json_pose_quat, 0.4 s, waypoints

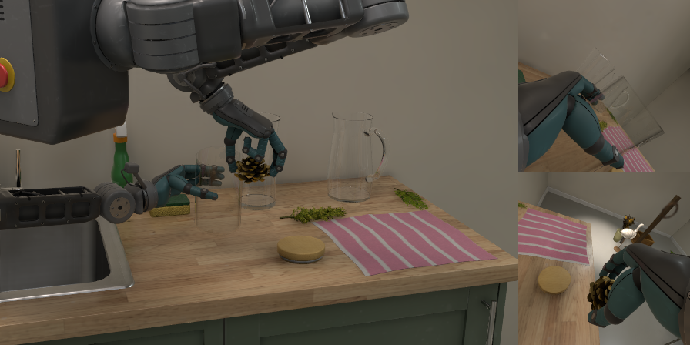R 370 -180 222, 12 4 -99, 40 -92 1, 59, tips 15 10 125, 24 84 126, 6 86 125, -10 43 56. L 470 -24 135, 49 -87 -9, -87 -47 -16, 94, tips 13 10 123, 21 -100 126, 4 -99 125, -13 -98 122. Base. Camera -780 -899 631, 81 50 -30, 53 -85 1
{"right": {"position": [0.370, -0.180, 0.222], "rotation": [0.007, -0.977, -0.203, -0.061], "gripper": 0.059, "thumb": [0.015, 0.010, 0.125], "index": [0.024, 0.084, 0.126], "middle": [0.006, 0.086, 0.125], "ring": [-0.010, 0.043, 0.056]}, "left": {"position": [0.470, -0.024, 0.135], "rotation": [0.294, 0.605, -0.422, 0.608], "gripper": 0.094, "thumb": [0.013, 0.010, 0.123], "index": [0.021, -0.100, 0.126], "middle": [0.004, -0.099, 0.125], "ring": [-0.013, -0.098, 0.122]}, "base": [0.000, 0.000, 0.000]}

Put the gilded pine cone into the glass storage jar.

{"right": {"position": [0.387, -0.123, 0.246], "rotation": [0.007, -0.965, -0.239, -0.108], "gripper": 0.045, "thumb": [0.016, 0.022, 0.124], "index": [0.023, 0.078, 0.125], "middle": [0.006, 0.079, 0.124], "ring": [-0.010, 0.042, 0.056]}, "left": {"position": [0.481, -0.013, 0.155], "rotation": [0.199, 0.544, -0.494, 0.649], "gripper": 0.079, "thumb": [0.013, -0.021, 0.125], "index": [0.021, -0.083, 0.128], "middle": [0.005, -0.084, 0.125], "ring": [-0.012, -0.089, 0.123]}}
